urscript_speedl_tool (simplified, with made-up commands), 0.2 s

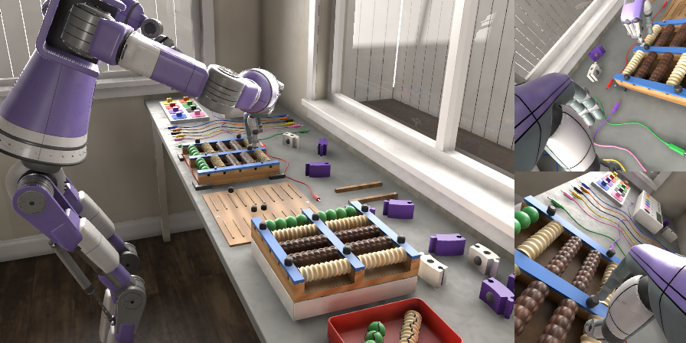R -19 534 1497, 0 100 0, -32 0 95, 16, tips 15 27 124, 14 72 127, 6 43 74, -10 40 66. L -264 415 1750, 0 100 0, -98 0 20, 61, tips 15 -9 124, 21 -85 125, 4 -85 125, -12 -85 122. Base. Camera 611, 0 39 92, 100 1 0

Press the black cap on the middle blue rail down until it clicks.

right: speedl(in_tool([0.002, 0.000, -0.001, 0.00, 0.00, 0.00]), a=5)
right: rq_move(216)
right: set_thumb([0.000, 0.000, 0.000])
right: set_index([0.006, -0.016, -0.005])
right: set_middle([0.000, 0.000, 0.000])
right: set_ring([0.000, 0.000, 0.000])
left: speedl(in_tool([0.000, 0.000, 0.000, 0.00, 0.00, 0.00]), a=5)
left: rq_move(93)
left: set_thumb([0.000, 0.000, 0.000])
left: set_index([0.000, 0.000, 0.000])
left: set_middle([0.000, 0.000, 0.000])
left: set_ring([0.000, 0.000, 0.000])
set_base([0.000, 0.000, 0.00])
